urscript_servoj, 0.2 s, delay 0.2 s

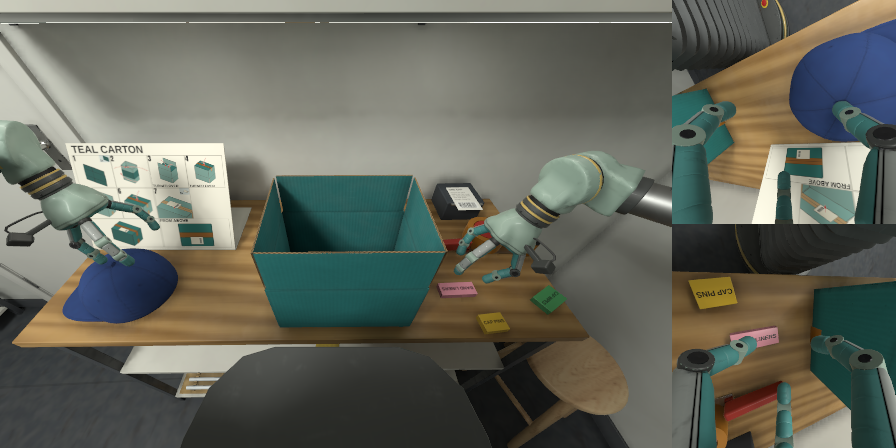R joints 96 69 -100 110 -95 88 132, 421 -297 925, -6 38 -92, 52 80 30, 70, tips 0 -43 147, 37 21 147, -37 22 147. L joints 114 70 -118 82 -94 107 76, 442 452 962, -10 -35 -93, -22 92 -32, 119, tips 0 68 147, 58 -34 147, -58 -34 147. Torso joints 329. Base. Head 0 45. Camera 107 0 1367, 71 0 -71, 0 -100 0
servoj([1.6799, 1.1972, -1.7411, 1.9141, -1.6587, 1.5274, 2.3124]) # right
rq_move(129) # right
set_thumb([0.000, -0.043, 0.147]) # right
set_index([0.037, 0.021, 0.147]) # right
set_middle([-0.037, 0.022, 0.147]) # right
servoj([1.9861, 1.2194, -2.0618, 1.4251, -1.6425, 1.8659, 1.3240]) # left
rq_move(41) # left
set_thumb([0.000, 0.068, 0.147]) # left
set_index([0.058, -0.034, 0.147]) # left
set_middle([-0.058, -0.034, 0.147]) # left
set_torso([0.329])
set_base([0.000, 0.000, 0.0000])
set_head([0.0001, 0.7796])

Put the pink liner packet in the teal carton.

servoj([1.7738, 1.0963, -1.8877, 2.0639, -2.0485, 1.6760, 2.4079]) # right
rq_move(123) # right
set_thumb([0.000, -0.045, 0.147]) # right
set_index([0.038, 0.022, 0.147]) # right
set_middle([-0.038, 0.022, 0.147]) # right
servoj([2.0946, 1.2730, -2.1366, 1.5364, -1.9849, 1.8350, 1.2181]) # left
rq_move(0) # left
set_thumb([0.000, 0.080, 0.147]) # left
set_index([0.070, -0.040, 0.147]) # left
set_middle([-0.070, -0.040, 0.147]) # left
set_base([0.000, 0.000, 0.0002])
set_head([-0.0024, 0.7803])
